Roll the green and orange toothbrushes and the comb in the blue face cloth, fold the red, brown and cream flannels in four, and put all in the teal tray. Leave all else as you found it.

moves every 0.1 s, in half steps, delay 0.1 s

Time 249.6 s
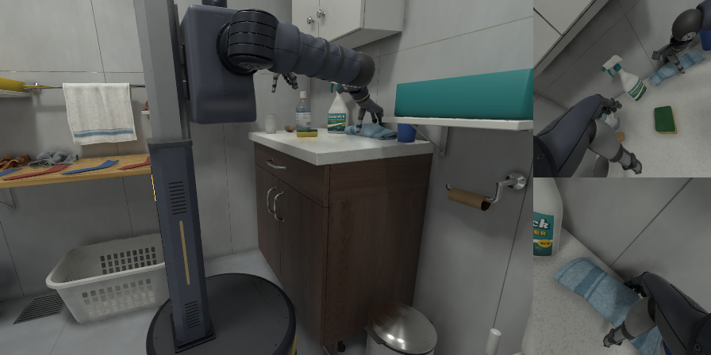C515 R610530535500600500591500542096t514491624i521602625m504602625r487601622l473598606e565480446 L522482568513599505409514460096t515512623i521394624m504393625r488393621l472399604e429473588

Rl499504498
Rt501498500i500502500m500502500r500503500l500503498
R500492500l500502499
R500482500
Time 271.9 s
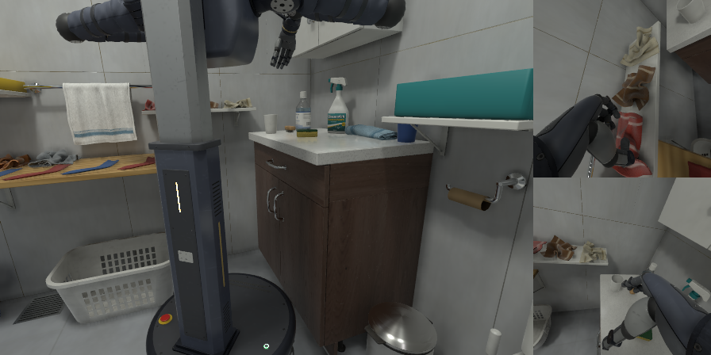C515 R510460542460591514516492598096t515489623i521602625m504604625r487605622l472604603e593436469 L386472587465591522445499416024t516480606i516426608m506456574r490460566l478461560e328431507

L459530488503526512500
L458532490505526514500
L459530488505526514500
L461530489504526515500
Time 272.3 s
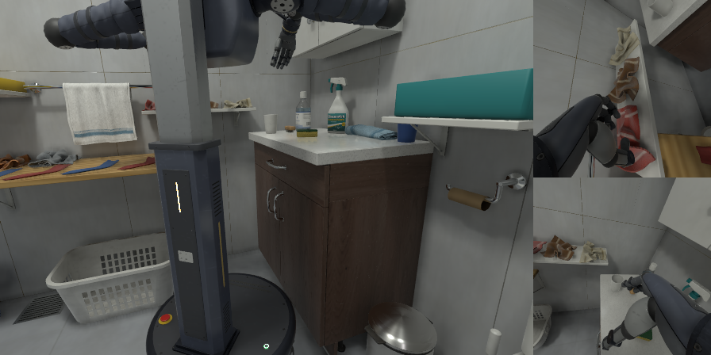C515 R510460542460591514516492598096t515489623i521602625m504604625r487605622l472604603e593436469 L378478585462587531432496427024t516480606i516426608m506456574r490460566l478461560e326438494

L461532489505526514500
L459532488505526514500
L459532488505524514500e502518452
L463528490503524512500
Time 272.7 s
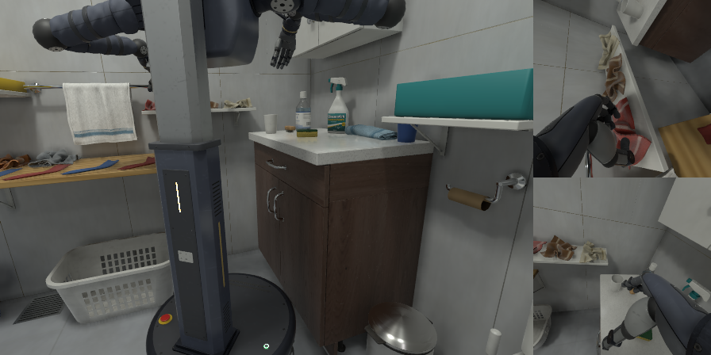C515 R510460542460591514516492598096t515489623i521602625m504604625r487605622l472604603e593436469 L368486583460581543418490443024t516480606i516426608m506456574r490460566l478461560e326442483

L467524491502522511500
L475520494501516508500
L485512497502510504500
L492506497
